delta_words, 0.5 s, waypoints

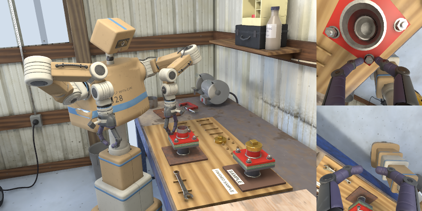R -228 498 1011, 0 100 0, -78 0 63, 24, tips 0 -21 130, 0 20 130. L 31 603 1365, -1 100 0, -60 0 -80, 24, tips 0 21 146, 0 -20 146. Base. Camera 740, -2 32 95, 100 7 0

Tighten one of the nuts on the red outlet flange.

R right 0 open 1t500500500i500500500 L right 0 ccw 30t500500500i500500500 B500500500
